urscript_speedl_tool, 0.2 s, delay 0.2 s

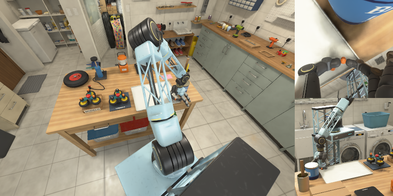R 263 820 681, 0 100 0, 90 0 -43, 12, tips 0 -20 157, 30 123 159, 0 15 159, -30 122 159. Camera 1712, 0 76 65, 100 0 0

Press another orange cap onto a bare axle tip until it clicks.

speedl(in_tool([0.000, 0.000, -0.014, 0.00, 0.00, 0.00]), a=5)
rq_move(255)
set_thumb([0.000, 0.007, -0.002])
set_index([0.000, -0.025, 0.021])
set_middle([0.000, 0.000, 0.000])
set_ring([0.000, -0.024, 0.021])
